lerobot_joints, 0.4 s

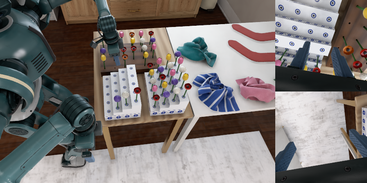R joints -7 98 26 125 -72 100 -141, 315 -363 318, 0 0 -100, 0 100 0, 110. L joints 95 31 -93 113 -94 86 -98, 420 78 225, 14 -1 -99, -1 100 -1, 45. Torso joints 401. Base. Camera 418 -599 945, 9 55 -83, 99 -11 3
{"right_j1.pos": -7.4, "right_j2.pos": 98.2, "right_j3.pos": 26.4, "right_j4.pos": 125.1, "right_j5.pos": -72.2, "right_j6.pos": 100.4, "right_j7.pos": -140.8, "right_grip.pos": 100, "left_j1.pos": 95.1, "left_j2.pos": 31.3, "left_j3.pos": -93.0, "left_j4.pos": 112.6, "left_j5.pos": -94.2, "left_j6.pos": 86.3, "left_j7.pos": -97.8, "left_grip.pos": 40, "t1.pos": 400.8, "forward.pos": 0.0, "left.pos": 0.0, "turn_left.pos": 0.0}

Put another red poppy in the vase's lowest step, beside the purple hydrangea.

{"right_j1.pos": -7.5, "right_j2.pos": 98.2, "right_j3.pos": 26.4, "right_j4.pos": 125.2, "right_j5.pos": -72.2, "right_j6.pos": 100.3, "right_j7.pos": -140.8, "right_grip.pos": 100, "left_j1.pos": 94.4, "left_j2.pos": 47.2, "left_j3.pos": -95.1, "left_j4.pos": 115.2, "left_j5.pos": -95.6, "left_j6.pos": 83.8, "left_j7.pos": -110.9, "left_grip.pos": 41, "t1.pos": 401.3, "forward.pos": 0.0, "left.pos": 0.2, "turn_left.pos": 0.0}
